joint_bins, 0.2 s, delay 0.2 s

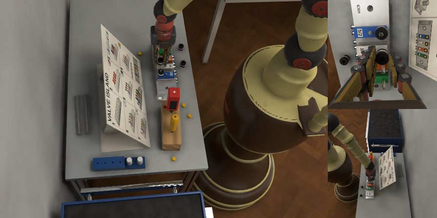R joints 25 11 40 101 -1 28 -114, 463 -203 128, 0 -1 -100, 100 0 0, 22. Torso joints 313. Base. Camera 616 617 1280, -11 -45 -89, -99 10 7

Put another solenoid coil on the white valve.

128 128 128 128 128 128 128 31 128 128 128 128
